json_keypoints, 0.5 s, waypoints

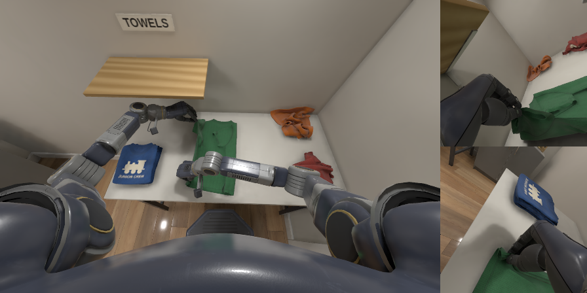R 311 150 20, 0 3 -100, 19 98 3, 0, tips 13 40 125, 16 54 126, 2 49 126, -12 47 122, -27 49 109. L 575 127 136, 18 -56 -81, -24 77 -59, 0, tips 15 -40 125, 21 -52 126, 4 -47 126, -12 -47 122, -28 -49 109. Base. Head 0 60. Camera 100 1 695, 50 0 -87, 0 -100 0
{"right": {"points": [310.8, 145.6, 139.9, 309.4, 139.9, 19.6, 313.1, 159.5, 20.3], "thumb": [13.1, 40.4, 125.4], "index": [16.2, 53.6, 126.0], "middle": [2.2, 49.4, 126.2], "ring": [-12.1, 47.3, 121.6], "little": [-27.5, 48.7, 109.0]}, "left": {"points": [553.9, 193.9, 233.2, 572.5, 134.2, 130.3, 577.4, 118.8, 142.1], "thumb": [15.2, -40.2, 125.3], "index": [21.2, -52.4, 126.2], "middle": [3.7, -47.2, 125.5], "ring": [-12.2, -47.3, 121.9], "little": [-28.1, -49.0, 108.8]}, "base": [0.0, 0.0, 0.000], "head": [-0.002, 1.046]}

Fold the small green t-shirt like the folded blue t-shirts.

{"right": {"points": [307.3, 134.3, 152.6, 308.0, 135.7, 32.2, 311.7, 155.4, 34.2], "thumb": [17.9, 71.0, 111.9], "index": [19.2, 36.6, 119.1], "middle": [4.6, 39.8, 120.7], "ring": [-12.1, 47.2, 121.5], "little": [-27.4, 48.7, 109.0]}, "left": {"points": [552.5, 172.3, 223.8, 570.0, 115.0, 119.4, 574.8, 99.2, 130.8], "thumb": [20.9, -85.4, 97.9], "index": [18.7, -26.5, 112.9], "middle": [5.5, -34.8, 117.6], "ring": [-12.2, -47.2, 121.9], "little": [-28.0, -48.9, 108.7]}, "head": [-0.003, 1.044]}
